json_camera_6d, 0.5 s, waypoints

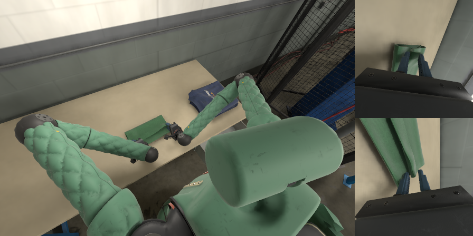R -67 58 1155, -53 -34 78, -20 -84 -50, 24. L -281 165 1054, -64 -18 75, -25 -87 -43, 24. Base. Camera 1828, 9 -56 -82
{"right": {"position": [-0.067, 0.058, 1.155], "rotation": [-0.826, 0.416, -0.380, -0.196, -0.844, -0.499], "gripper": 0.024}, "left": {"position": [-0.281, 0.165, 1.054], "rotation": [-0.727, 0.461, -0.509, -0.251, -0.869, -0.427], "gripper": 0.024}, "base": [0.000, 0.000, 0.000]}

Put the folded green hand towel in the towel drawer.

{"right": {"position": [-0.042, 0.076, 1.114], "rotation": [-0.822, 0.425, -0.379, -0.329, -0.898, -0.293], "gripper": 0.024}, "left": {"position": [-0.252, 0.183, 1.017], "rotation": [-0.754, 0.431, -0.495, -0.349, -0.902, -0.252], "gripper": 0.024}, "base": [0.000, 0.000, 0.000]}
